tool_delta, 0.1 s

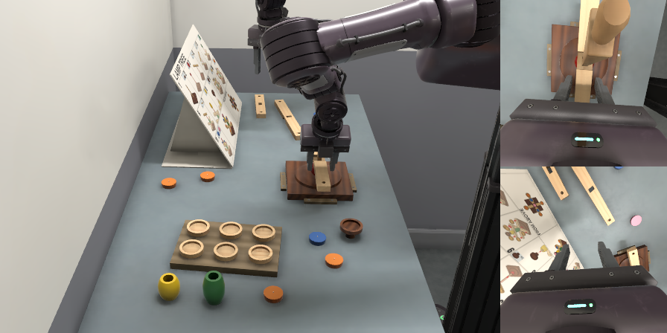R 56 564 1470, 0 100 0, 93 0 -36, 55. L 177 685 1157, 1 94 34, 100 0 -3, 43. Base. Camera 764, 0 51 86, 100 -1 0

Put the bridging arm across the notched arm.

R523502525499494490495 L494491470500497500500 B500500500
